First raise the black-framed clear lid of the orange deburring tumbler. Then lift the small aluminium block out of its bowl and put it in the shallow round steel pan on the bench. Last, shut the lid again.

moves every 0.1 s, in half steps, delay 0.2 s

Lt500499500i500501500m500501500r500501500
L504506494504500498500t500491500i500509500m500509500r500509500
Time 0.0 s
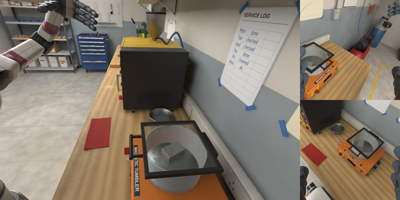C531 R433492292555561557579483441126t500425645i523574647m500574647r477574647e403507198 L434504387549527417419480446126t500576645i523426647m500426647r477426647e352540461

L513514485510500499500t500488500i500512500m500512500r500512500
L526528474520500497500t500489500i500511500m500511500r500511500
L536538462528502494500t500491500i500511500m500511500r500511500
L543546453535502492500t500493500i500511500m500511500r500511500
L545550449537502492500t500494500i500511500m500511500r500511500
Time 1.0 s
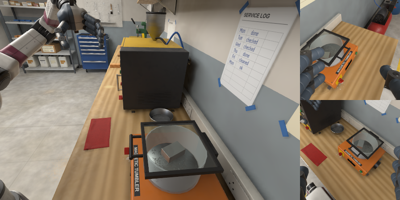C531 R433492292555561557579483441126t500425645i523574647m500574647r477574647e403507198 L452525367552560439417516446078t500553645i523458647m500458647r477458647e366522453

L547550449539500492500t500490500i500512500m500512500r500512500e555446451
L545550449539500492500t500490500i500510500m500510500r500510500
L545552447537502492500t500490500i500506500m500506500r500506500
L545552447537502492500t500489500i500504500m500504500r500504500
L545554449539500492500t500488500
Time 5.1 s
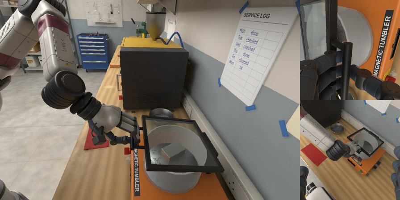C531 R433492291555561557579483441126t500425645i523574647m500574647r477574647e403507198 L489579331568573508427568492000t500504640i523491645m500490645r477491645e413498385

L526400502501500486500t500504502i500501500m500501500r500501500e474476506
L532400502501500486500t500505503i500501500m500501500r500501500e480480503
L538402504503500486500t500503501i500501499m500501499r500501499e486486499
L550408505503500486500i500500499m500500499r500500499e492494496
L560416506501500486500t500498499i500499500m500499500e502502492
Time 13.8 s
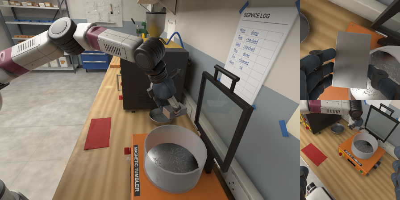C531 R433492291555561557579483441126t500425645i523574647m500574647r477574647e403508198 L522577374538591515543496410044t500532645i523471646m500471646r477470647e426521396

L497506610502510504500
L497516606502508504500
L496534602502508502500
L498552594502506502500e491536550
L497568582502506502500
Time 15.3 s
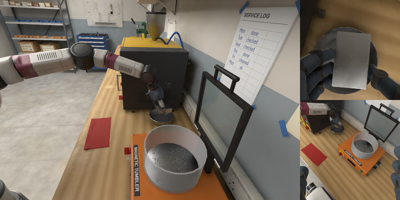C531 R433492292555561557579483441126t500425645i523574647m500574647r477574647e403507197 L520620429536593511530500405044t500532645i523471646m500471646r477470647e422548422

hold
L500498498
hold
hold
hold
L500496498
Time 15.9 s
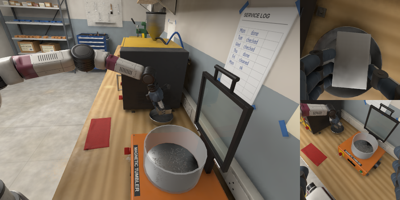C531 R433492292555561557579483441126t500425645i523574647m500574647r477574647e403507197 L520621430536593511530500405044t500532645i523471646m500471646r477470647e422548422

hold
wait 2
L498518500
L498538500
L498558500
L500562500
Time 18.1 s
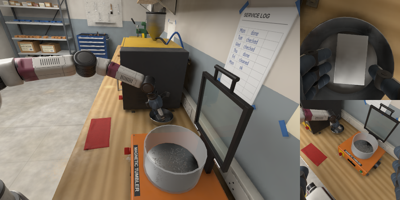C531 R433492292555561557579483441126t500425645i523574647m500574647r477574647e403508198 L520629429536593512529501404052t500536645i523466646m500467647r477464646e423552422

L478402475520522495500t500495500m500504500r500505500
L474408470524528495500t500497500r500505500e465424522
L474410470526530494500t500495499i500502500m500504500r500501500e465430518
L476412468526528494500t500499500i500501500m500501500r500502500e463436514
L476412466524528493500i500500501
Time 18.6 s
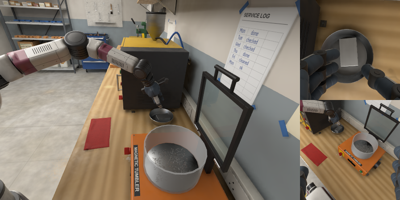C531 R433492291555561557579483441126t500425645i523574647m500574647r477574647e403508198 L515603423544587520510518402033t500526645i523476646m500475647r477475646e414531428

L480414463524528493500i500499500
L485418457524528493500
L491420449526530494500
L493422443526530494500e485458483
L498424438526528494500
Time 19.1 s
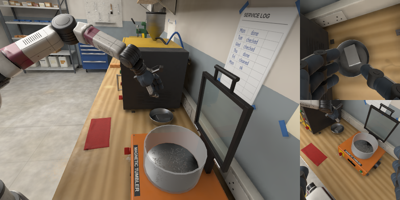C531 R433492292555561557579483441126t500425645i523574647m500574647r477574647e403507198 L511580413556578527487540409032t500525645i523476646m500476647r477476646e407516427

L504424432524528493500
L511426425524528493500
L513428419526528494500e505466456
L517432415526528494500e509472452
L521432413524528493500e511474449
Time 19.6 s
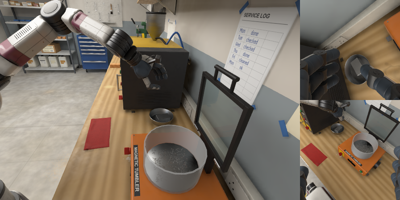C531 R433492291555561557579483441126t500425645i523574647m500574647r477574647e403507198 L512560394568568528469561427032t500525645i523476646m500476647r477476646e406506418

L524436409524528493500e511476445
L524436407524528493500e514480441
L526438407525528491500e514482441
L528438408523528491500e514486441
L526438407522528493500e514490439
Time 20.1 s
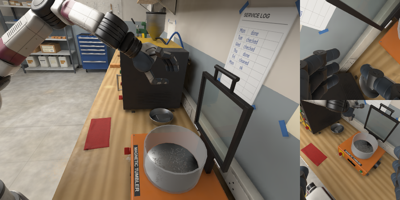C531 R433492291555561557579483441126t500425645i523574647m500574647r477574647e403507198 L518543370578558524457577453032t500525645i523476646m500476647r477476646e409500403

L526440407524528493500e514494439
L528438408525528491500e514498439
L530440410523528491500e516502437
L547456421520524493500e528522434
L568478436518520493500
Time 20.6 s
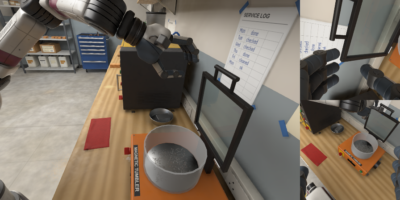C531 R433492291555561557579483441126t500425645i523574647m500574647r477574647e403507198 L526527346586549515454587482032t500525645i523476646m500476647r477476646e413499386

L580508465512514495500
L581526491t500497500i500503500m500503500r500503500
L566530508t500489500i500511500m500511500r500511500
L546524509t500494498i500503499m500503499r500503499
L526514506t500499500i500501500m500502500r500501500
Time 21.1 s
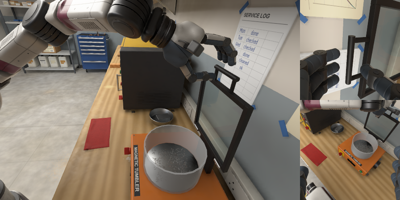C531 R433492292555561556579483441126t500425645i523574647m500574647r477574647e403507198 L544528337589545510455589495027t500523645i523479647m500479647r477479646e424513370

Lt500496500i500505500m500505500r500504500
Lt500497501i500504501m500504501r500503501
Lm500505500r500504500
Lt500497499i500502499m500502499
Lt500486494i500508497m500508497r500508497
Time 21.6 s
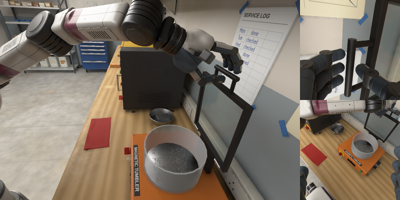C531 R433492292555561557579483441126t500425645i523574647m500574647r477574647e403507198 L547529338589545510456589495014t500517645i523485647m500485647r477484647e426517368

Lt500498499i500502499m500502499r500501499
Lt500491497i500505499m500505499r500505499
Lt500486494i500508497m500508497r500506498
hold
Li500507498r500506498
Lt500489495i500506498m500507498r500505498
Lt500490496i500505499m500506498r500504499
L492504500t500492497m500505499r500503499
L480510499500500502500t500493497i500504499
L460514496500500506500t500494498m500505499
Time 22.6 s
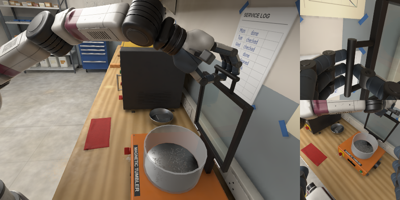C531 R433492291555561557579483441126t500425645i523574647m500574647r477574647e403507198 L547530338589545510456589495006t500512643i523488646m500488646r477488645e425516369

L438516494499500510500t500496498m500505498r500503499e475454547
L418512493499500512500t500499500m500503499r500502500e465446554
L404516490499500512500t500501501i500501500m500501500r500500501e459446550
L400524490499500514500t500502501i500499500m500499500r500499501e459450542
L404532490497500514500t500501501i500498501m500499501e462458538
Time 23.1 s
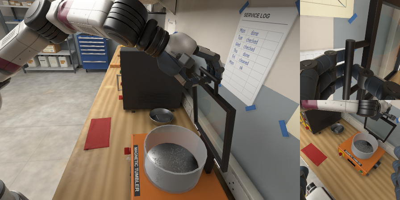C531 R433492292555561557579483441126t500425645i523574647m500574647r477574647e403508198 L530534336586551510450586494002t500510643i523491645m500491645r477490645e418504380

L406540490497500514500m500498501r500498501e468468532
L410550490499500514500t500499500e472476526
L417556489499500514500t500499500e479482519
L422562491499500516500t500499500e485488515
L426570491499500516500e493494512
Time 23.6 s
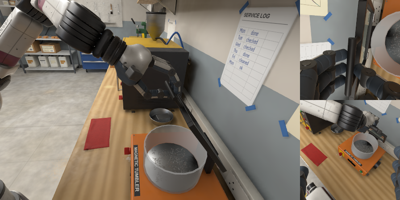C531 R433492292555561557579483441126t500425645i523574647m500574647r477574647e403508198 L509544334580559509441581493009t500514645i523488647m500488647r477487647e410496388

L434576492499500514500t500499499e500500508
L442582492499500514500i500501500e506506504
L450588495497500514500e512512499
L458592495497500514500i500500499m500500499e518518497
L466592496499500514500t500502501i500499500m500499500e524524493
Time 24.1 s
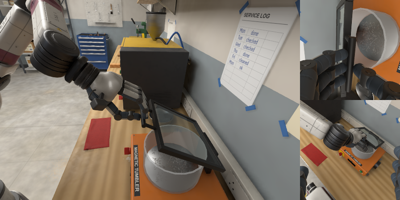C531 R433492292555561557579483441126t500425645i523574647m500574647r477574647e403507198 L491564332573568508432573493008t500513644i523488647m500488647r477487647e410496390

L474586496499500514500m500499500e527526492
L482572499499500510500e524526493
L490556499500500508500t500501500
L494544500
L498530498
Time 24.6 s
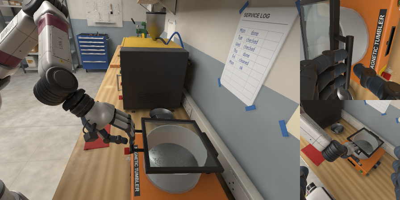C531 R433492291555561557579483441126t500425645i523574647m500574647r477574647e403507198 L483585331565575507425566492010t500515645i523487647m500487647r477487647e416502388

L498514500500500502500
hold
hold
L500488500i500502499m500502499
L496468500t500504500i500498499m500498499r500498499
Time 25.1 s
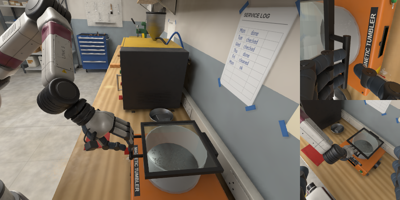C531 R433492291555561557579483441126t500425645i523574647m500574647r477574647e403507198 L483590331564576507424565492012t500515645i523485647m500485647r477485647e417503387

L484442497t500513500i500488499m500488499r500488499
L466426496t500521500i500480500m500480500r500480500e465464518
L458422495t500526500i500474500m500477501r500474500e461464520
L458428495t500529499i500472500m500472500r500473500e461466516
L468446496t500530500i500471500m500471500r500471500
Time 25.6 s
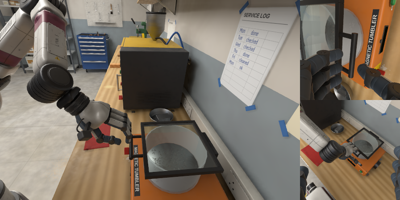C531 R433492291555561557579483441126t500425645i523574647m500574647r477574647e403507198 L478577330564577507424564492037t500528645i523473646m500473647r477474647e409496391

L478462497t500531500i500475500m500474500r500475500
L490482499t500526500i500478500m500477500r500477500
L498494500t500517500i500486500
Li500491500m500490500r500491500
Lt500506499i500494499m500494499r500494499
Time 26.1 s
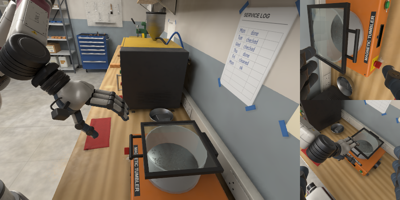C531 R433492291555561557579483441126t500425645i523574647m500574647r477574647e403507198 L472567330564577507424564492116t500568646i523434647m500435647r477435647e404492392

hold
Li500498500
hold
Lr500499500
hold
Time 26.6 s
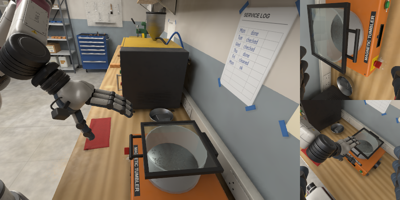C531 R433492292555561557579483441126t500425645i523574647m500574647r477574647e403507198 L472567330564577507424564492126t500576645i523426646m500427647r477427646e404492392

hold
hold
hold
hold
hold
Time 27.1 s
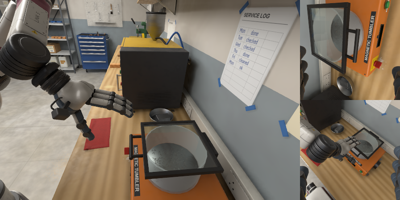C531 R433492292555561557579483441126t500425645i523574647m500574647r477574647e403507198 L472567330564577507424564492126t500576645i523426647m500426646r477426646e404492392

hold
hold
hold
hold
hold
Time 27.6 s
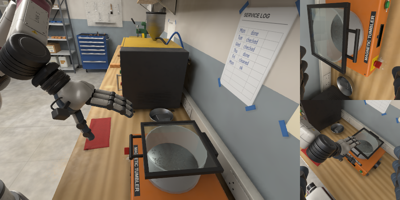C531 R433492292555561557579483441126t500425645i523574647m500574647r477574647e403507198 L472567330564577507424564492126t500576645i523426647m500426646r477426646e404492392

done
